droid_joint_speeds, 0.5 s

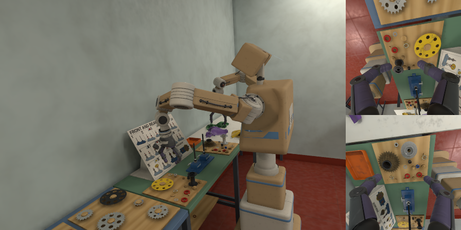R joints 124 46 -123 104 -72 19 -25, 399 -339 1001, 4 5 -100, -99 16 -3, 96, tips 0 -58 146, 0 55 146. L joints 126 51 -131 103 -69 23 -49, 375 371 982, -3 -11 -99, 99 -14 -2, 54, tips 0 39 140, 0 -32 133. Torso joints 519. Base. Camera -199 1174 1426, 54 -81 -20, -84 -53 -11

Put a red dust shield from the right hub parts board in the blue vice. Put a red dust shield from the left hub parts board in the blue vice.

[-0.30, 0.16, 0.09, 0.31, 0.34, -0.47, 0.81, 0.53, 0.000, 0.025, -0.002, 0.000, -0.041, -0.033, -0.64, 0.38, 0.19, -0.23, 0.11, 0.07, -1.03, 0.77, 0.000, -0.021, -0.007, 0.000, 0.028, -0.008, 0.000, 0.000, 0.000, 0.000]
